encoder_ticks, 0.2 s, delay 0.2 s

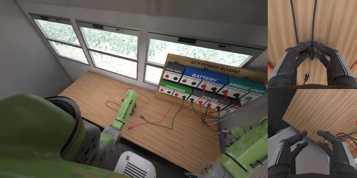R joints 33 -16 78 56 106 164 33, 423 -417 222, 0 0 -100, 76 64 0, 26, tips 19 -21 147, 18 21 147, -18 21 147, -18 -21 146. L joints 2 -4 25 77 37 -121 -141, 474 229 17, 1 9 -100, 100 0 1, 1, tips 18 8 147, 18 -9 147, -18 -14 147, -18 13 147. Torso joints 743. Base. Camera 102 30 826, 59 26 -76, 40 -92 0
2419,1866,2941,2683,3252,3913,2423,26,19,-21,147,18,21,147,-18,21,147,-18,-21,146,2066,2004,2338,2922,2465,671,446,1,18,8,147,18,-9,147,-18,-14,147,-18,13,147,743,0,0,2048

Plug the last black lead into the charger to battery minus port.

2418,1869,2940,2680,3251,3913,2425,26,19,-21,147,18,21,147,-18,21,147,-18,-21,146,2070,2014,2327,2909,2461,685,436,0,18,2,147,18,-2,147,-18,-13,147,-18,13,147,743,0,0,2048
